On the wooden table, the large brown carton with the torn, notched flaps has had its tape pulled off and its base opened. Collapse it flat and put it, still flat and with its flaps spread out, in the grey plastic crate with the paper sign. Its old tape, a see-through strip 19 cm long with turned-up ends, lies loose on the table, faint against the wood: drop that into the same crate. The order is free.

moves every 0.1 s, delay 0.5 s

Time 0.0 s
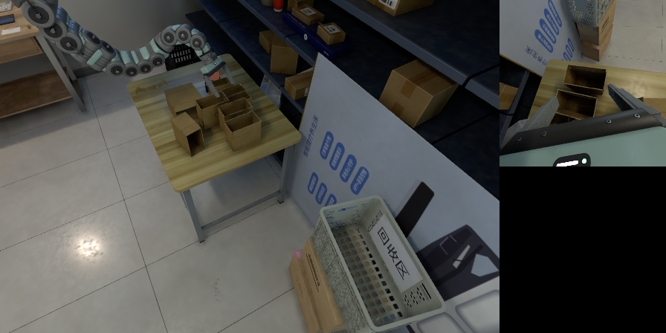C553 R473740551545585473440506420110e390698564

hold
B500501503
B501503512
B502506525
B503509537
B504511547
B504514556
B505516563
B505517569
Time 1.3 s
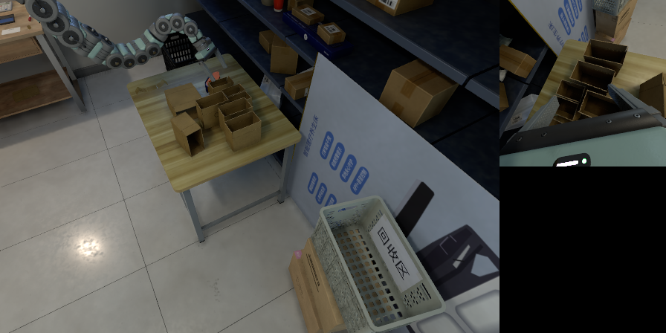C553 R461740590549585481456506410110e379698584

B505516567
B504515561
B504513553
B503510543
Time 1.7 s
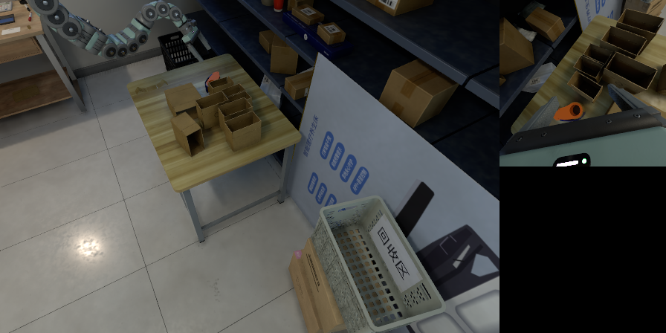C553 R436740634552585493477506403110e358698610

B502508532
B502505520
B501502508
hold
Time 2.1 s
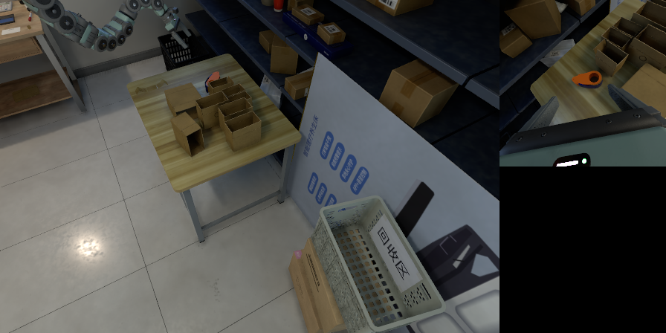C553 R406740668552585503497505400110e334698629

hold
hold
hold
R495506498500499500467
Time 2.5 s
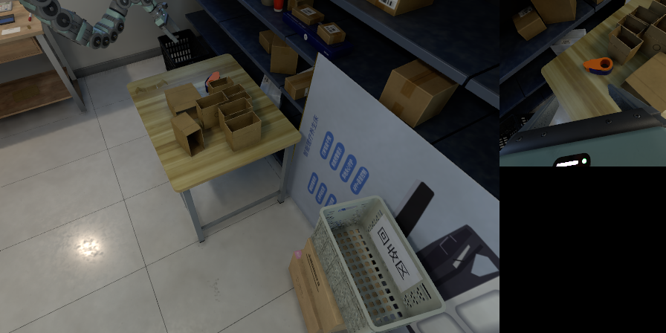C553 R391740680552585508506506400110e320698636

R489513495500497499500
R481524491499495499500
R475532488499493499500
R469540486499491499500
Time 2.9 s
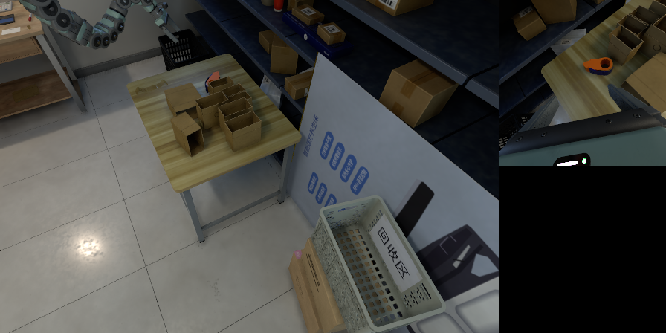C553 R392740680552585508506506400110e320698636

R467541486500491498500
R467541485499491498500
R467542485499491498500e468527467
R468541486499491498500e468524467
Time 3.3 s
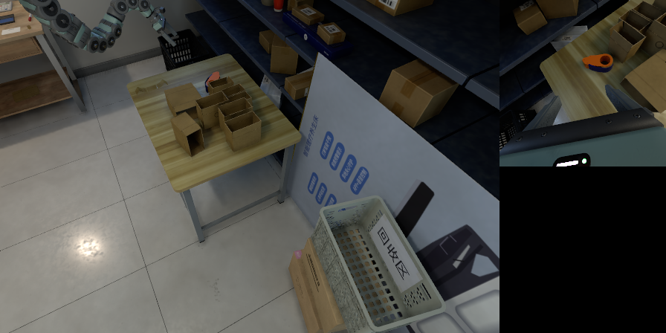C553 R386747677552585510511505401094e316703633

R467541485499491499500e471522466
R467541485500491499500e474521465
R467541486500491498500e475520466
R468540486499491498500e477518468
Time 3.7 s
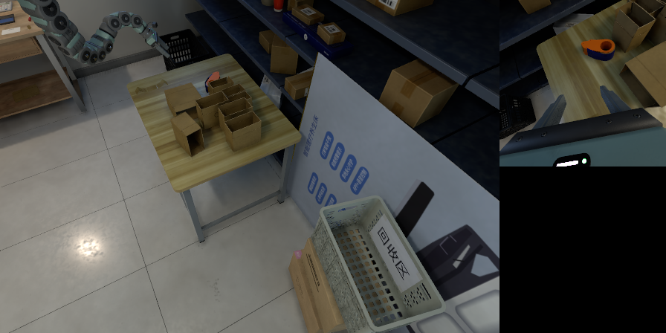C553 R372764671553584516525503403077e303717619

R471536487500492499500
R478527490500494499500
R486517493500496499500
R494506499
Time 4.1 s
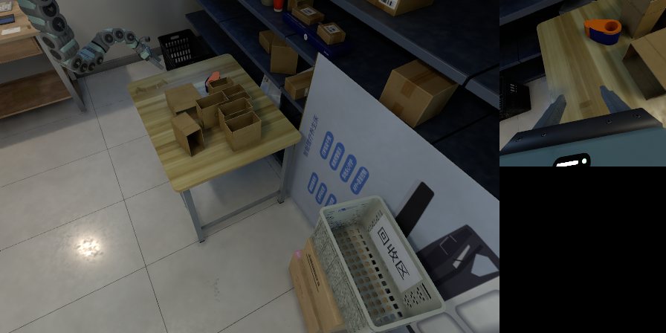C553 R358782665552583522537502407077e291726604

R499502499
hold
hold
hold
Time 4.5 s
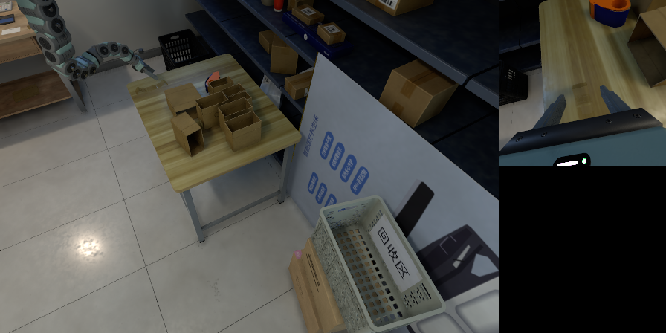C553 R346796659551582526547499412077e282733592

hold
R503504502
R506511505
R510519509
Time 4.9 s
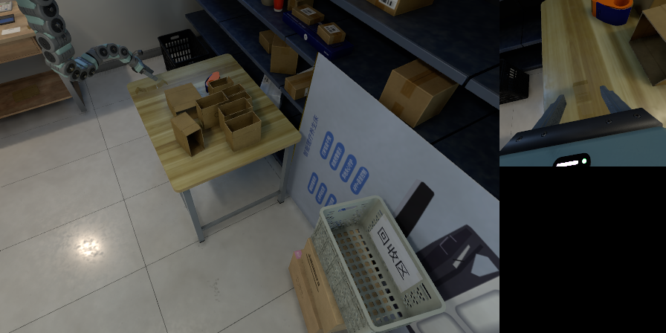C553 R346797659551582527548500412077e281734591

R512526512500499501500
R515527514
R514528511
R512522509
R509516507500499500460
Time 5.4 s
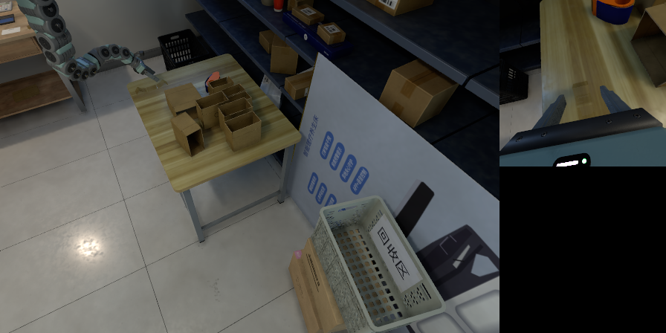C553 R348801661551582527547500412077e283734592

R505512503500499500460
R504506503501500500460
hold
hold
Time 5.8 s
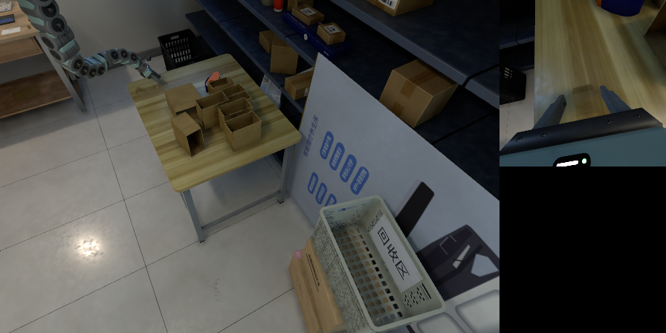C553 R354812666551582527548500412077e291737598

R500501499500500500460
R500500500500500500460
R500500500500500500460
R499500501500500500490
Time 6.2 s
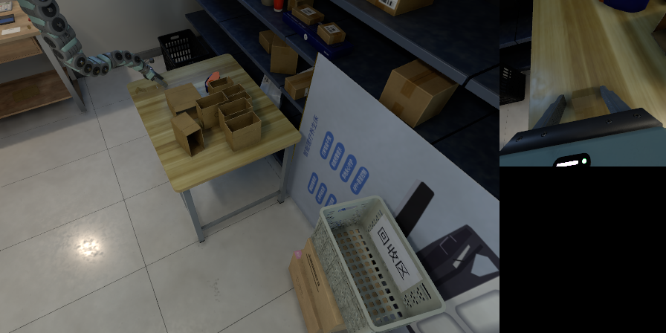C553 R356816668551582528548500412076e295738600

R499500501500500500490
R499500501500500501490
hold
R499500501500500500500
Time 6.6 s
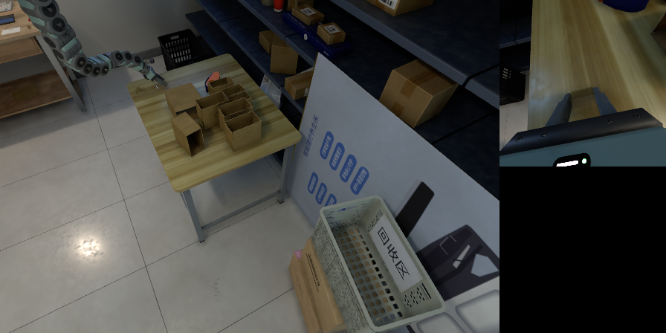C553 R356817667551582528548500412048e295738600

hold
hold
R498497500
R495494499
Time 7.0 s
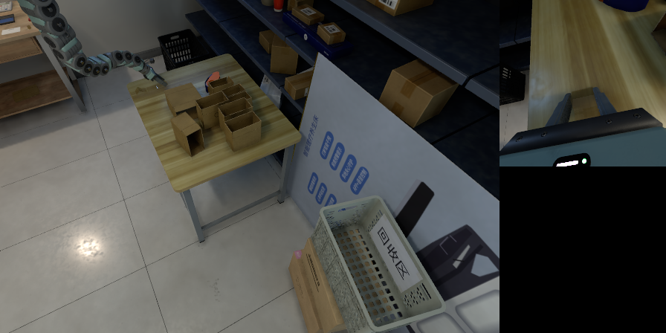C553 R356817667550582527548500412047e295738600

R492491497e489497496
R488489495e485497494
R485488493
R484488493
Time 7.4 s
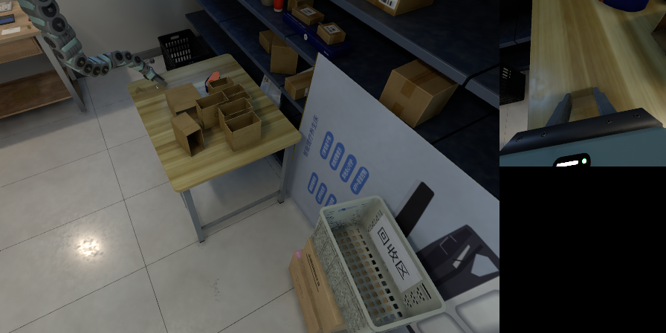C553 R356817667550582528548500412047e295738600

R487485494
R488481495
R489476497
R492471499501501501500
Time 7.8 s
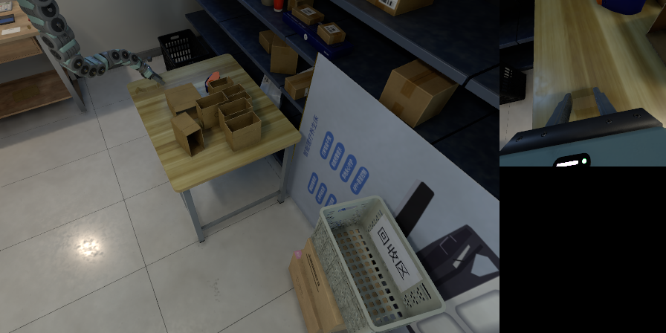C553 R353812665550582528548500412047e291737598

R497467504503503503500e493488504
R504461510505505504500e497485512
R508456516507508507500e504482520
R511453520508510508500e508479525
